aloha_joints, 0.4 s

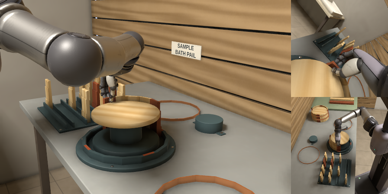R joints 114 114 59 129 -71 -62 -53, 315 -260 113, 2 6 -100, 45 89 7, 14, tips 12 26 104, 20 53 105, 5 53 105, -8 35 47. Torso joints 779. Base. Camera -395 -772 380, 84 46 -29, 48 -88 0
[1.990, 1.991, 1.031, 2.254, -1.239, -1.090, -0.931, 0.17, 0.012, 0.026, 0.104, 0.020, 0.053, 0.105, 0.005, 0.053, 0.105, -0.008, 0.035, 0.047, 0.779, 0.000, 0.000, 0.000]

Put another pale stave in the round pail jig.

[2.038, 1.813, 1.046, 2.261, -1.126, -1.138, -0.970, 0.25, 0.012, 0.023, 0.104, 0.020, 0.055, 0.105, 0.005, 0.055, 0.105, -0.008, 0.034, 0.054, 0.779, 0.000, 0.000, 0.000]
